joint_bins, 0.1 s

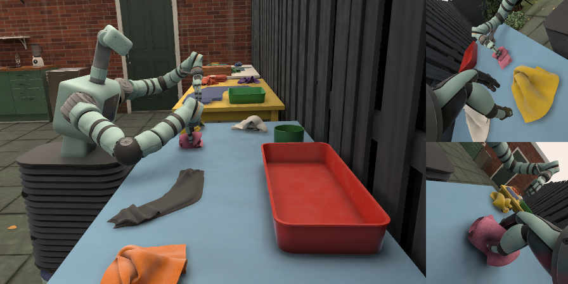R joints 66 53 -33 104 129 -86 -17, 510 -83 35, -2 22 -98, -10 97 22, 14, tips 13 26 104, 18 52 105, 4 53 105. L joints 68 78 -19 104 147 -105 1, 511 253 152, 0 0 -100, -21 98 0, 50, tips 13 -8 105, 18 -71 105, 3 -71 105. Torso joints 106. Base. Camera 684 -1428 425, -6 96 -29, 100 5 -4

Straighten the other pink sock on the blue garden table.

137 129 121 129 126 123 138 0 128 128 128 128 128 128 128 128 128 128 128 128 128 128 128 128 157 128 128 128 128 128 128 128 128 128 128 128 128 128
